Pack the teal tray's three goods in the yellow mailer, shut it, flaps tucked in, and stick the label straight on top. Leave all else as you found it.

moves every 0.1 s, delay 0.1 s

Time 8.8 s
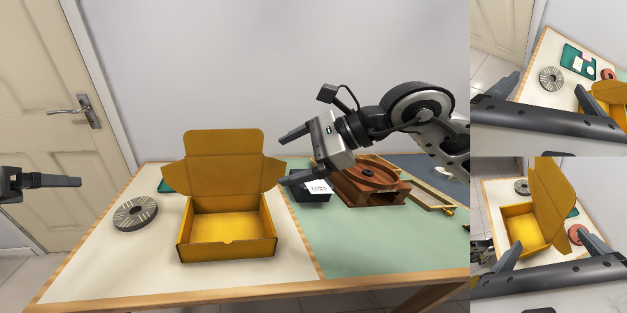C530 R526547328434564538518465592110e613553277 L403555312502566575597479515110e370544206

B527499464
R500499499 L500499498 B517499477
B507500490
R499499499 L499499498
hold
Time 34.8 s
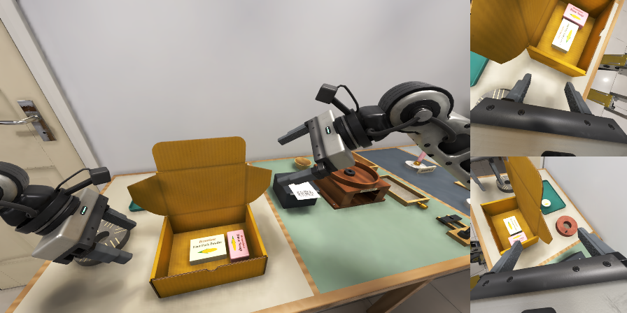C530 R525547328434564538518464592110e614553278 L441582303545587521540501408067e371525236

L468514555501492498500
L475513557502491498500e510498531
L485511560502491498500
L505505559502491498500
L526500555502492498500
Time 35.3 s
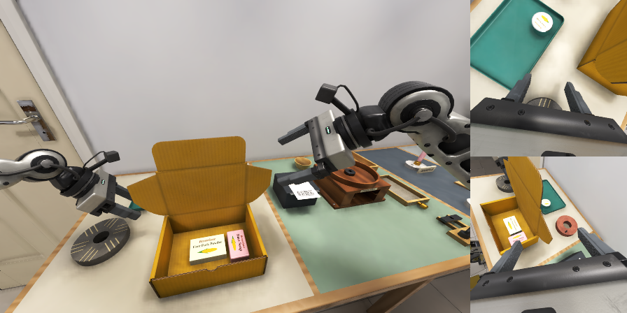C530 R525547328434564538518464592110e614553278 L428589334545584529553500415067e375526250

L542496548502492498500
L549494541501493498500
L544494532501494499500
L533496523501495499500e525493524
L518497512
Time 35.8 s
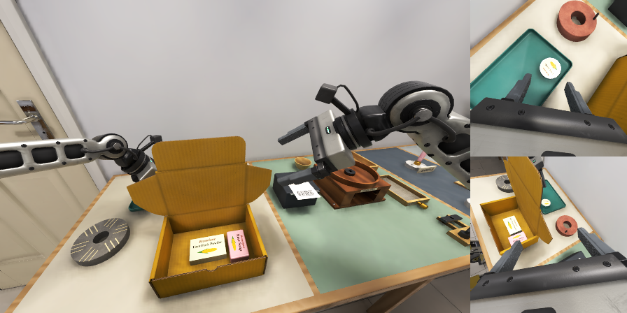C530 R525547328434564538518464592110e614553278 L449587355544583536564500423067e391524273

hold
hold
L500500500
L501501501
L503508502
L505516504
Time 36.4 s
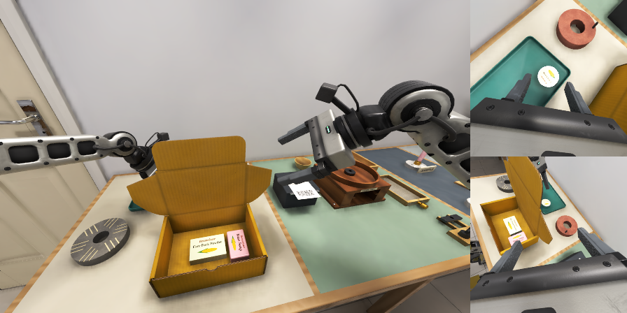C530 R525547328434564538518464592110e614553278 L452586358544582537565500424067e395523276

L508525506
L510528508
L508525507
L505518505
L504512503
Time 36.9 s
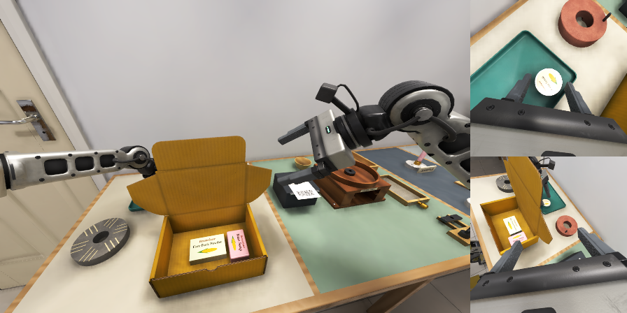C530 R525547328434564538518465592110e614553278 L456598361544582537565500424067e399530281

L503509503
hold
hold
L500500500
L500501500500500500496
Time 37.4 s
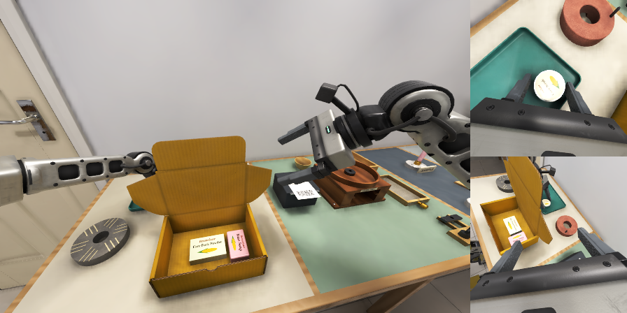C530 R525547328434564538518464592110e614553278 L457602362544582537565500424067e401532282

hold
L500500500500500500496
hold
L500500500500500500496
hold
L500500500500500500496
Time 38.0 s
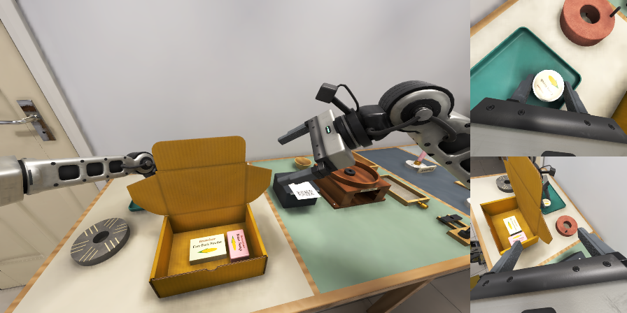C530 R525547328434564538518465592110e614553278 L457603362544582537565500424057e401532282

hold
L500500500500500500496
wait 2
L500491500
L499482499
L493475496
L485475490500501500500
L470482480500502500500
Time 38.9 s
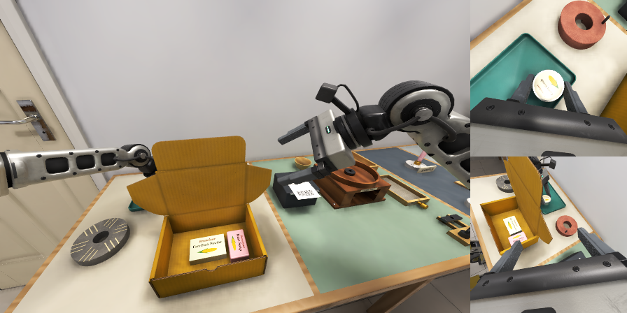C530 R525547328434564538518465592110e614553278 L455595361543582537565500424057e399529280

L457492470500503500500e466496468
L452496465500504499500e464497460
L455495461500504500500e466500456
L464491455499503500500e469499452
L474486450499504500500
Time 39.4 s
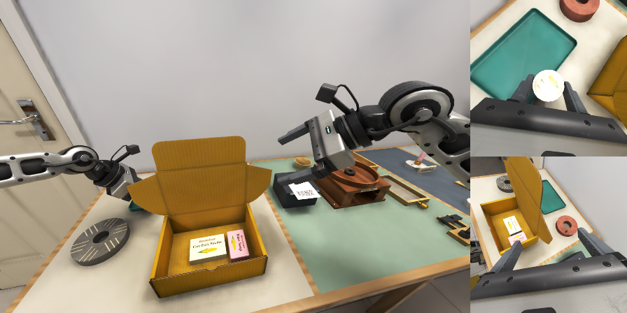C530 R525547328434564538518465592110e614553278 L433590343546582535560501420057e382526262

L487483446500504500500
L498480444500504500500
L508478444499504500500
L515479446499504500500
L527482453499505500500
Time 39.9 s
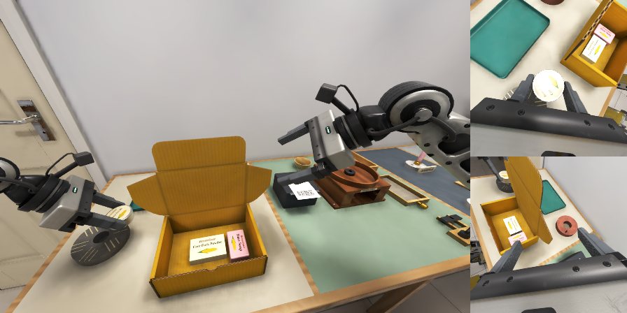C530 R525547328434564538518465592110e614553278 L430580314548582532555500416057e370527235

L539485463500505500500
L549492480500504500500e505487518
L554499495499504500500e509478539
L555504506499504500500e516476553
L555506512500504500500e523477558
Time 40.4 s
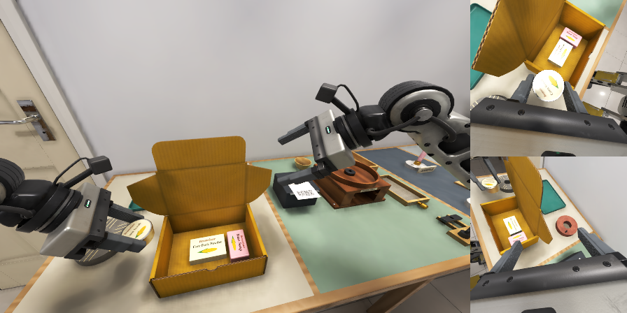C530 R525547328434564538518464592110e614553278 L453575301550582527548500412057e371523236

L554506515501503499500
L553507515500503499500
L544505513
L533504510500501500500
L518502506501501499500
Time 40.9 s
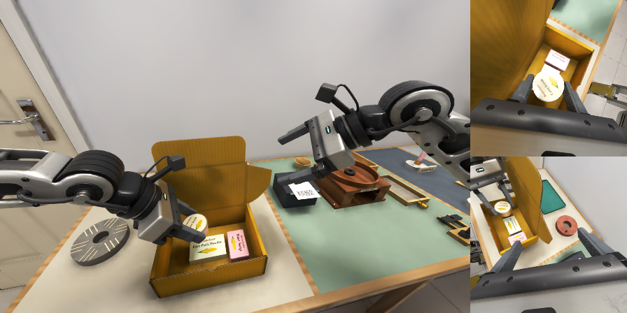C530 R525547328434564538518465592110e613553278 L479578308551582524543500410057e386514264

hold
hold
hold
L500509500e503501503
L500519500e503503505
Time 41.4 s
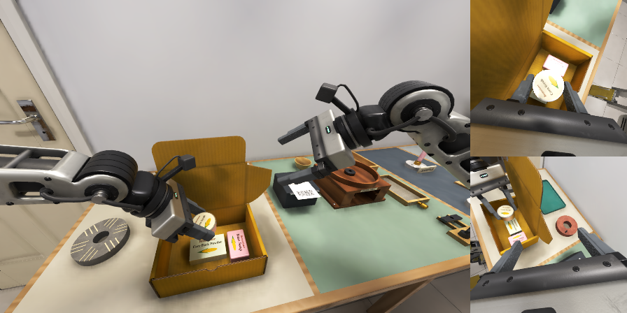C530 R525547328434564538518465592110e614553278 L482579309552582525543500409057e390514268

L500530500
L500535500
L500530500
L499520500
L500512500
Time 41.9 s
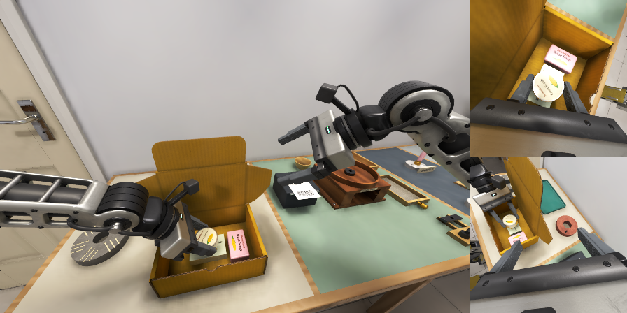C530 R525547328434564538518465592110e614553278 L482595309552582525542500409057e391521272

L500508500
hold
L500501500500500500510
hold
hold
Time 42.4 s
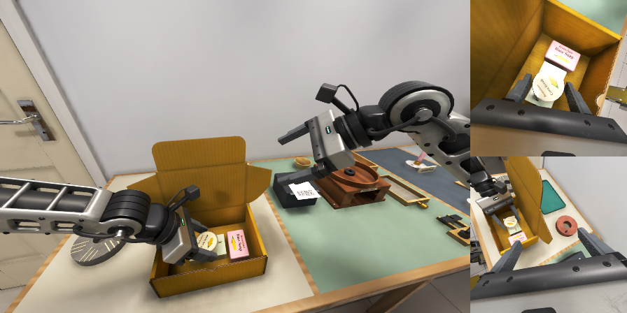C530 R525547328434564538518464592110e614553278 L482598309552582525542500409067e392523273

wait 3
L500490500
L500479500
L500469500e498479492
L500462497
L502460486
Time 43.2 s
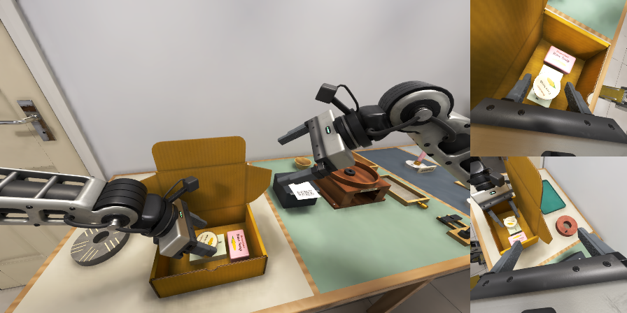C530 R525547328434564538518465592110e614553278 L482590309552582525543500409067e391518271

L505464475
L506472473
L505480476
L503490486
hold
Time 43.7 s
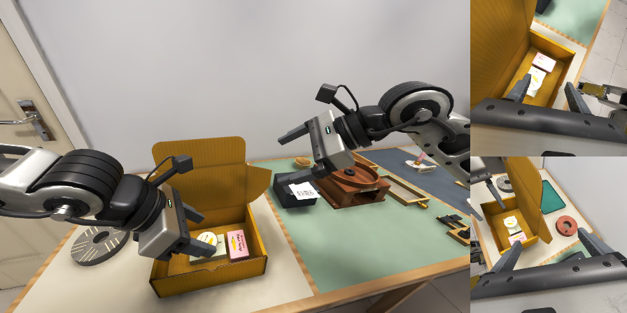C530 R525547328434564538518465592110e614553278 L484572298552582525543500410067e389509264

L500501500
hold
B498500500
L500500500 B490500501
B476500502
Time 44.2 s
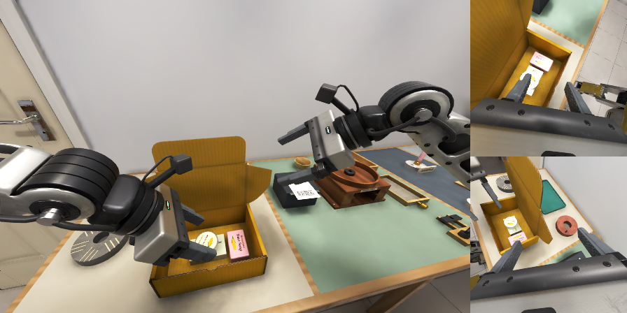C530 R525547328434564538518465592110e614553278 L485572296552582524542500409067e389509264

B461500502
B452500503
B453500503
B461500503
B476500501
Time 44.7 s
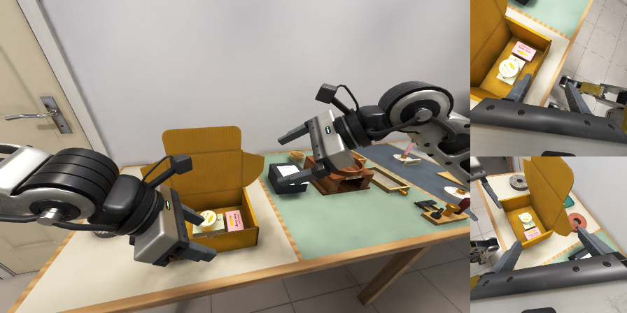C530 R525547328434564538518464592110e614553278 L485572297552582525542500409067e389509265

hold
hold
hold
hold
hold
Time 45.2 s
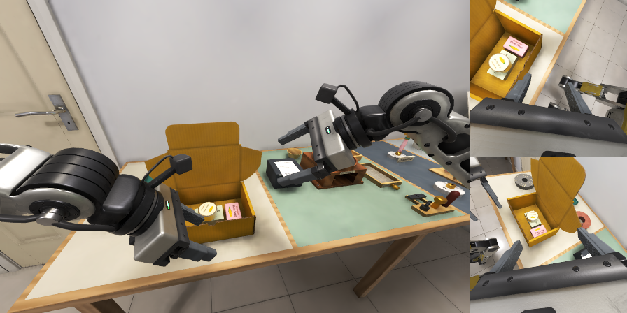C530 R525547328434564538518465592110e614553278 L485572296552582525543500409067e389509264

hold
R498501506498498499491 L492497508500501500496
R497502512496496497481 L482493518500503501489
R496504516494496496500 L472489528499505501500
R496504518494496495484 L467486533499506501493
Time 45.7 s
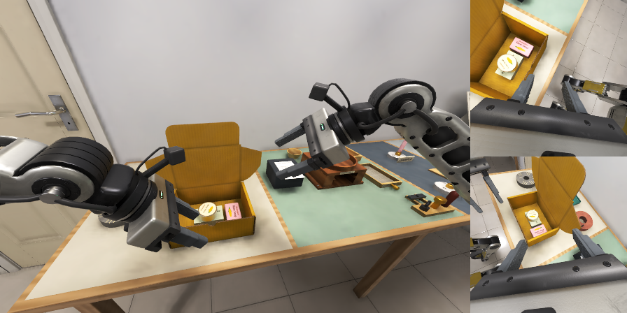C530 R525548331434568533514468594091e611554281 L479570302552582523540500408056e386510262

R495504522493494495500 L465486536500506502500
R494504524492493494484 L464486537500506502493
R494505525492493493500 L464486537500506502500
R493504526492493493484 L464486536500506502493
R494504527491493494500 L465486536500506502500e506500509
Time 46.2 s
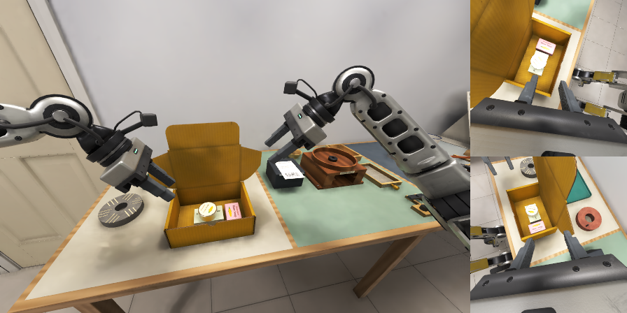C530 R522550344439578515499481598045e598552295 L460562321552584516529500404035e382517259

R495504526491493494490 L464486536500506501493e509498512
R495504523493494494500 L464486537500506502500
R496503519495495495491 L465486536500505502496
R497503516495496496500e481484510 L471488530500504501500
R497502513495496497500e484482508 L478492522500503501500
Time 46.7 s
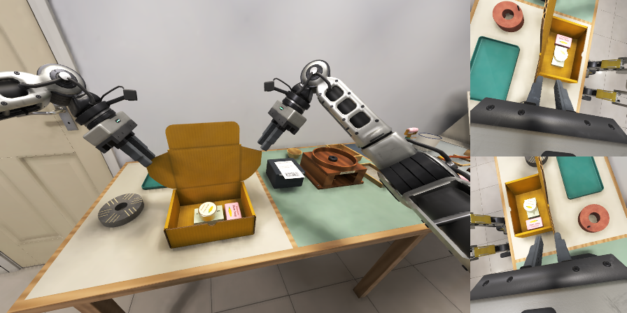C530 R519552356447585496486496599024e582545306 L441554341551585510519500402024e388516267

R498501508e490489505 L488496512
R500500503500500499500e498496501
hold
R500500500
hold
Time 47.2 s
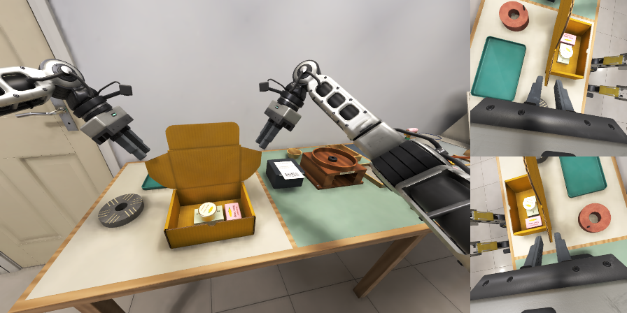C530 R518553359449586492484500599024e578540309 L437553345551586508517500401024e392516271

hold
L500499501
hold
hold
hold
R497505500 L503505501
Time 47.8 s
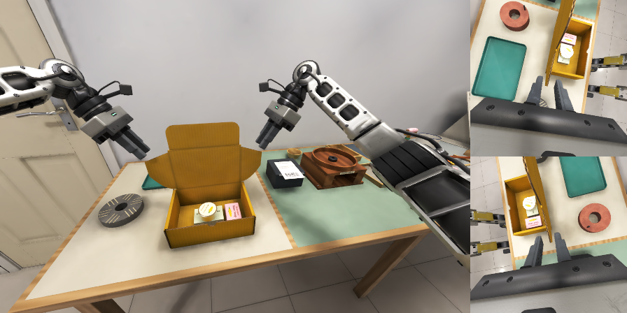C530 R518553359449586492484500599024e578540309 L437553345551586509517500401024e392516271

R494511499 L507511502
R490517498 L510518502
R488520498500501500496 L512521502500500500496
R489519498 L511518502
R492513499500500500496 L508514502500500500496
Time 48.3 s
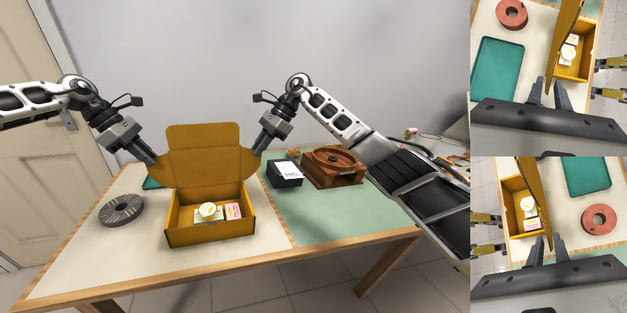C530 R514559358449586492484500599020e577544308 L441559346551586509517500401023e392519273

R496507499 L504507501500500500496
R499502500500500500496 L501502500500500500496
L500500500500500500496
R500500500500500500497 L500500500500500500496
L500500500500500500497
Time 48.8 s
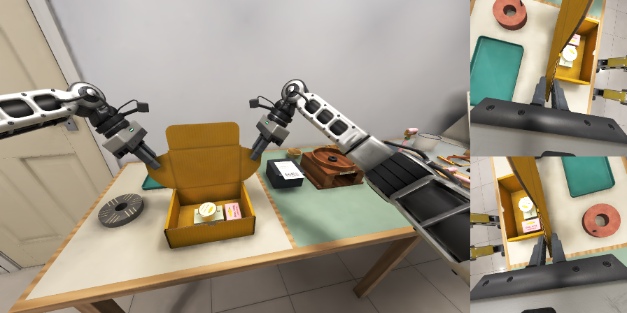C530 R512563358449586492484500599009e577546308 L443563347551586509517500401011e393520273

R500500500500500500497 L500500500500500500497
hold
R500500500500500500497 L500500500500500500497
hold
hold
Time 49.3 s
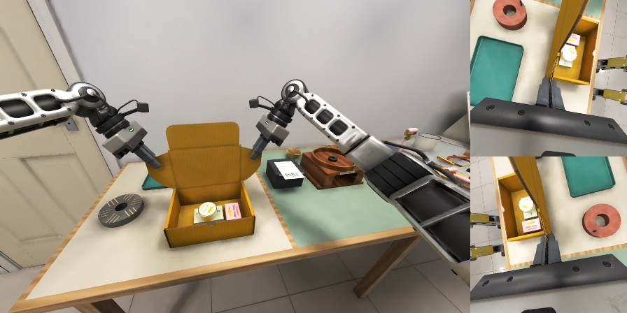C530 R512563358449586492484500599002e577546308 L443563347551586509517500401003e393520273

R500500500500500500505
hold
L500500500500500500505
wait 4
R500500499500504500500 L500500499500496500500
R500500497500509500500 L501500497500491500500
R500500496500514500500 L501500495500486500500
R500500495500517500500 L502500495500483500500
R500500494500519500500 L502500495500481500500
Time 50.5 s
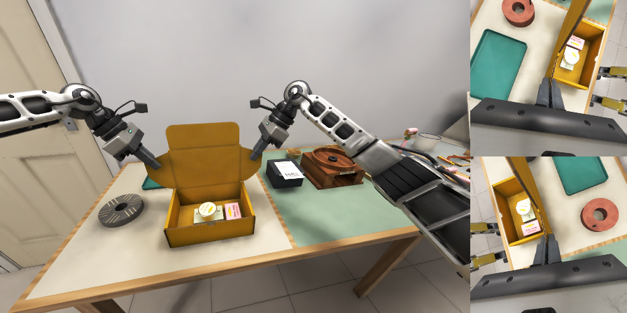C530 R512563357449586498496500600002e580547307 L443563345549586515529500404003e390520270

R499500494500519500500 L503500495499481500500
R499500494499519500500 L503500495499481500500e495488488
R498500494499519500500 L504500495499481500500
R498500494500519500500 L504500495499480500500
R497500495500519500500 L504500495499480500500
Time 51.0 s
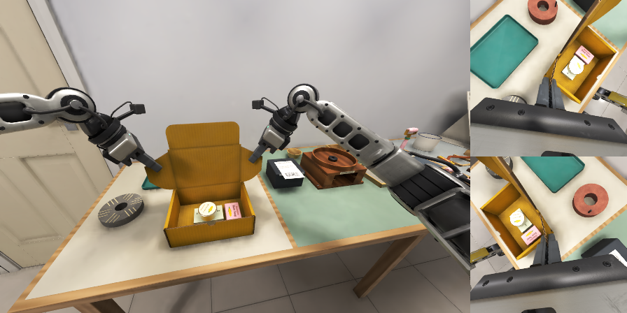C530 R512563353452586518535500594002e587549303 L445563342540585533563500423003e386514263

R497500495500519500500 L505500496499481501500
R497500495500519500500 L505500497499481501500
R496500495499519500500 L505500497499481500500
R496500495499519500500 L505500497499481500500
R495500496500519500500 L506500497500481500500
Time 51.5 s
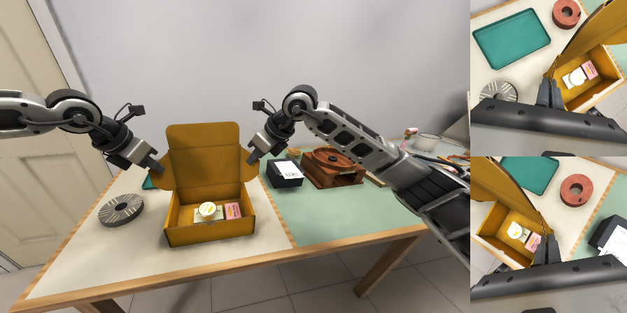C530 R510563351461586534566500575002e588550302 L447563340526586545587500450003e387508261

R495500496500519500500 L506500497500481500500
R495500496500519500500 L506500498499481500500e516482506
R495500497499519500500 L506500499499481500500e518482508
R494500497499519500500 L507500499499481500500
R494500497500519500500 L507500499500481500500
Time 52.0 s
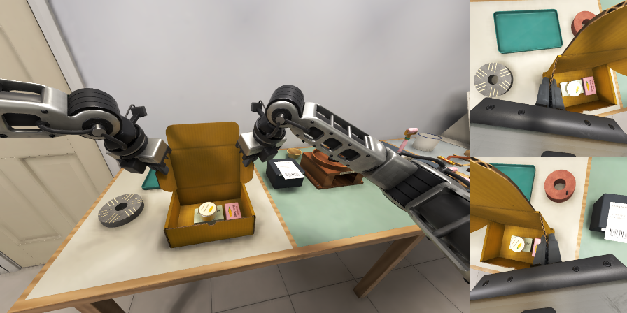C530 R508563349476586545588500547002e583549305 L450563339508586551599500484003e393500263

R494500496502518500500 L507501499501481500500
R494501495503518501500e486495506 L507501498503481500500
R495502494505515502500e492491504 L506502495505484500500
R497503492507512502500e498490502 L506503493507488501500
R499504492507506502500e505494499 L504504493507493501500
